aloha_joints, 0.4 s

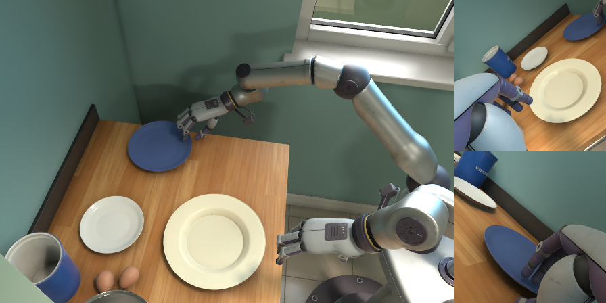R joints 30 36 64 51 29 -82, 653 -523 25, 43 5 -90, 90 9 43, 27, tips 16 30 136, 24 73 138, 6 74 137, -14 75 134. L joints -47 19 95 -36 50 38, 464 -15 227, 0 0 -100, -93 38 0, 106, tips 17 12 136, 28 -115 137, 5 -116 138, -18 -116 134. Camera 722 258 982, -14 -59 -80, -98 19 3
[-0.813, 0.329, 1.651, -0.621, 0.874, 0.656, 1.00, 0.017, 0.012, 0.136, 0.028, -0.115, 0.137, 0.005, -0.116, 0.138, -0.018, -0.116, 0.134, 0.520, 0.634, 1.123, 0.889, 0.512, -1.427, 0.25, 0.016, 0.030, 0.136, 0.024, 0.073, 0.138, 0.006, 0.074, 0.137, -0.014, 0.075, 0.134]

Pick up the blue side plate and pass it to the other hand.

[-0.812, 0.330, 1.651, -0.620, 0.874, 0.655, 1.00, 0.017, 0.012, 0.136, 0.028, -0.115, 0.137, 0.006, -0.116, 0.138, -0.018, -0.116, 0.134, 0.512, 0.647, 1.101, 0.871, 0.512, -1.404, 0.27, 0.016, 0.029, 0.137, 0.024, 0.074, 0.138, 0.005, 0.074, 0.138, -0.013, 0.075, 0.134]
